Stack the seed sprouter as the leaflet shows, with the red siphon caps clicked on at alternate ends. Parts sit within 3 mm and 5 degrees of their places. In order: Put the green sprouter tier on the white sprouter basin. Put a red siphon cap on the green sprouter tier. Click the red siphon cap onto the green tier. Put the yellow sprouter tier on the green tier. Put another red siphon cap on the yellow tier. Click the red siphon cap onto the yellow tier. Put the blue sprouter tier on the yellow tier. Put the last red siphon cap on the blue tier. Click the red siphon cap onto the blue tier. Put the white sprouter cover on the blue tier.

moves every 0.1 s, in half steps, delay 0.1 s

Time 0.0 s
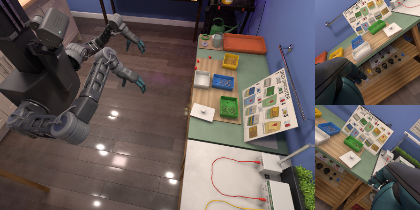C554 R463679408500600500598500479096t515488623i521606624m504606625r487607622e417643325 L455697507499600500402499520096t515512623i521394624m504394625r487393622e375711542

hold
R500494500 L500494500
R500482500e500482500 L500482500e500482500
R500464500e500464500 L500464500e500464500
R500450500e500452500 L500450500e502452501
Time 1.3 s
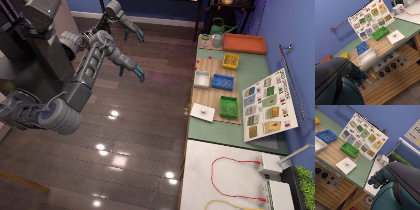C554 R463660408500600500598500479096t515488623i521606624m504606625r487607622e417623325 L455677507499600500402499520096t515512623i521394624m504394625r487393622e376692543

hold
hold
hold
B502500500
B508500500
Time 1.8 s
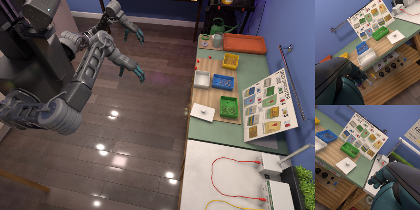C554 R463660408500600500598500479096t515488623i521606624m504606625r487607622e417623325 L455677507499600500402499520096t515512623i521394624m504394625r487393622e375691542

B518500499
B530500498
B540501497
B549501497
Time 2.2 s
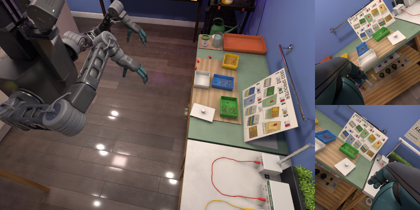C554 R469660406500600500598500479096t515488623i521606624m504606625r487607622e423623324 L461677506499600500402499521096t515512623i521394624m504394625r487393622e382692541

B556501497
B563501497
B568501496
B571501496
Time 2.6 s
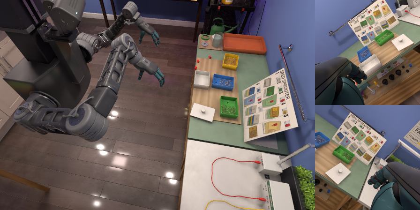C554 R491660401500600500597500478096t515488623i521606624m504606625r487607622e444623319 L484677500499600500402499522096t515512623i521394624m504394625r487393622e404691537

B572502496
B572503496
B571502496
B568502496
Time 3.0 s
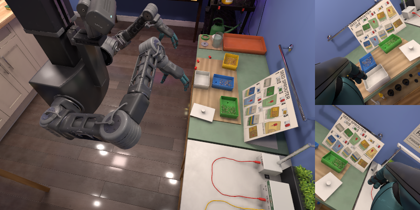C554 R520660394500600500597500477096t515488623i521606624m504606625r487607622e471623313 L514677493499600500403499523096t515512623i521394624m504394625r487393622e435691531

B563502496
B556503497
B548502497
B540502498
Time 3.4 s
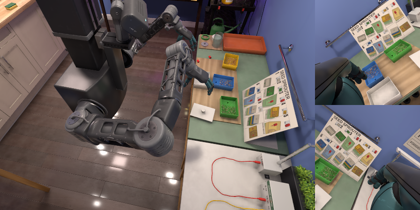C554 R545660388500600500597500476096t515488623i521606624m504606625r487607622e496623307 L541677487499600500403499524096t515512623i521394624m504394625r487393622e462691525

B530501498
B520501499
hold
hold
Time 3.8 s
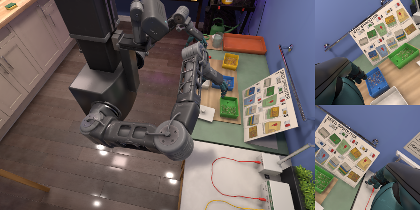C554 R558660384500600500597500475096t515488623i521606624m504606625r487607622e509623304 L554677484499600500403499524096t515512623i521394624m504394625r487393622e475691522

hold
hold
hold
hold
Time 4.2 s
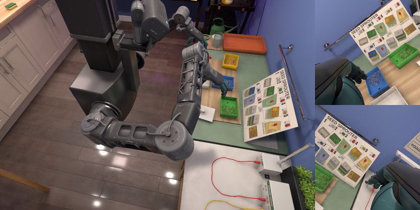C554 R558660384500600500597500475096t515488623i521606624m504606625r487607622e509623304 L554677484499600500403499524096t515512623i521394624m504394625r487393622e475691522

hold
Lt500501500i500499500
Lt500506498i500493497m500496498r500499499
Lt500514493i500485492m500489494r500492496
Lt502520487i500479486m500483489r500484490
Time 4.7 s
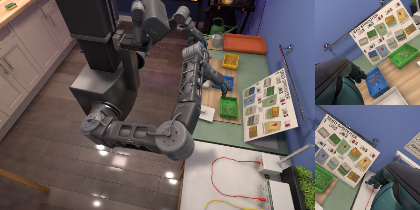C554 R558660384500600500597500475096t515488623i521606624m504606625r487607622e509623304 L554677484499600500403499524096t515515622i521392623m504392624r487393621e476691522

Lt502518486i500481485m500484488r500482488
Lt499510491
Lt499504496m500492493r500493494
Lt499502498r500494495
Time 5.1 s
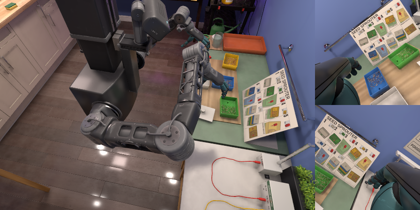C554 R558660384500600500597500475096t515488623i521606624m504606625r487607622e509623304 L554677484499600500403499524096t516535608i521371608m504374612r487374609e476691522

Lt500501498r500496496
L502500501
L508506507498498499500
L520516513494492499500e502520488
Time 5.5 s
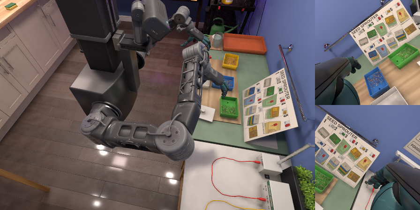C554 R558660384500600500597500475096t515488623i521606624m504606625r487607622e509623304 L554677484499600500403499524096t515536606i521370607m504370608r487369605e476691522

L534530521489486499500e508538477
L551544528487482499500e514550467
L563564531485480498500e518560455
L576584524484478500500e526570441
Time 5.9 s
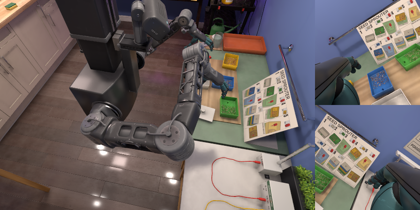C554 R558660384500600500597500475096t515488623i521606624m504606625r487607622e509623304 L562684488500600492401501514096t515536606i521370607m504370608r487369604e477698518

L587604508483478502500e537576425
L596616485485482506500e548574410
L602624452490486506500e557570397
L604624416494492506500e565560387
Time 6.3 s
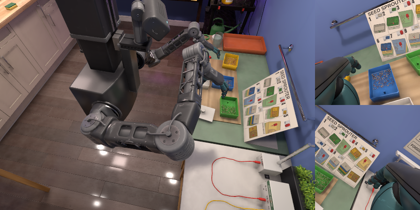C554 R558660384500600500597500475096t515488623i521606624m504606625r487607622e509623304 L580706488499598481400499501096t515536606i521370607m504370608r487369604e484712504

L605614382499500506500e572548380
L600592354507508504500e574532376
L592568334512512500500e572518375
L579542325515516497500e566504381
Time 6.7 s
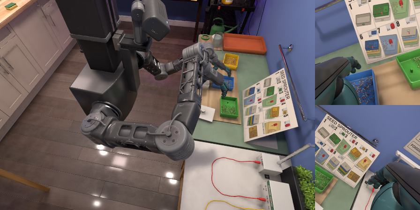C554 R558660384500600500597500475096t515488623i521606624m504606625r487607622e509623304 L600727463494598482400494502096t515536606i521370607m504370608r487369604e499722481

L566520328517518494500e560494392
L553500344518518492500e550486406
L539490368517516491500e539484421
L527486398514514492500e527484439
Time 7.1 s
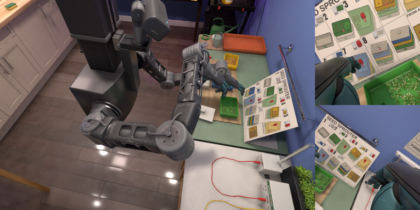C554 R558660384500600500597500475096t515488623i521606624m504606625r487607622e509623304 L613730431496600494401497514096t515536606i521370607m504370608r487369604e511721459

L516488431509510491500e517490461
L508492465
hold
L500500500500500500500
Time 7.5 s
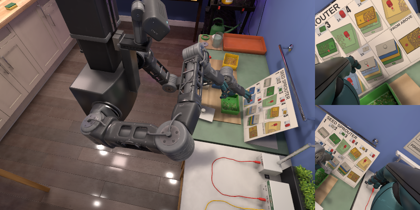C554 R558660384500600500597500475096t515488623i521606624m504606625r487607622e509623304 L616728419500600500402500519096t515536606i521370607m504370608r487369604e515719450

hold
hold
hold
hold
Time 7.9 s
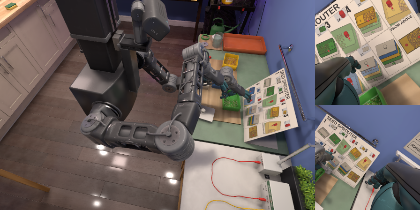C554 R558660384500600500597500475096t515488623i521606624m504606625r487607622e509623304 L616728419500600500402500519096t515536606i521370607m504370608r487369604e516719450

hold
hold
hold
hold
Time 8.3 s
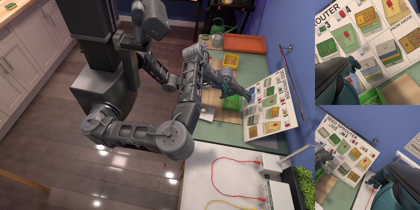C554 R558660384500600500597500475096t515488623i521606624m504606625r487607622e509623304 L616728419500600500402500519096t515536606i521370607m504370608r487369604e516719450

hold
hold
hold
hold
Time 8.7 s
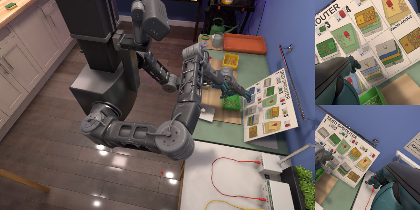C554 R558660384500600500597500475096t515488623i521606624m504606625r487607622e509623304 L616728419500600500402500519096t515536606i521370607m504370608r487369604e516719450

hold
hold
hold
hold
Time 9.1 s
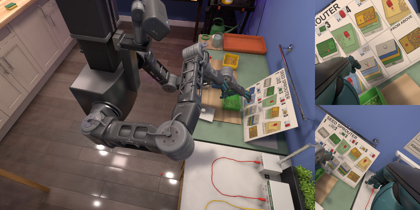C554 R558660384500600500597500475096t515488623i521606624m504606625r487607622e509623304 L616728419500600500402500519096t515536606i521370607m504370608r487369604e516719450

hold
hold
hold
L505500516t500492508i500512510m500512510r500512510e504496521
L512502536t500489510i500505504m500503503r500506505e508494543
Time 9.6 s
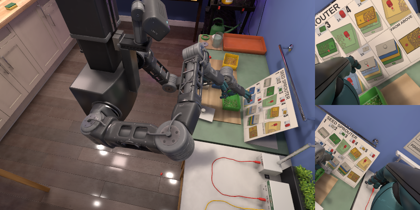C554 R558660384500600500597500475096t515488623i521606624m504606625r487607622e509623304 L616728419500600500402500519096t515536606i521370607m504370608r487369604e516719450

L519506561500498500500t500488508i500507504m500503501r500505504e508492548
L521512569500496500500t500499500i500505503m500505503r500505503
L516520557t500502499i500504503m500504504r500505504
L511524538500498500500
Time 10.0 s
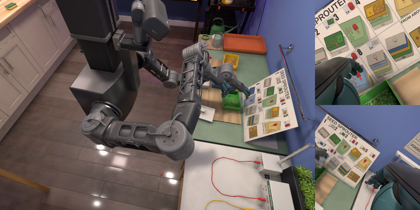C554 R558660384500600500597500475096t515488623i521606624m504606625r487607622e509623304 L619730429500600500402500518096t515526615i521379614m504376613r487377611e517717458

L507518520t500500501i500501501m500503502
Lt500498501
L500500500t500495503i500501501
Lt500483507i500510504m500506502
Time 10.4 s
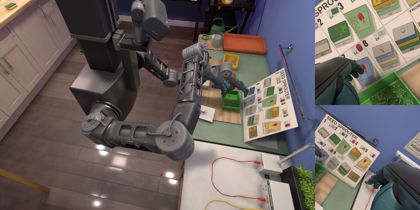C554 R558660384500600500597500475096t515488623i521606624m504606625r487607622e509623304 L621733434500600500401500517096t515527615i521382616m504381617r487381614e516717460

L500504500t500498500i500500501m500500501
L500528500t500503498i500498499m500499500
L500552500
L498564499
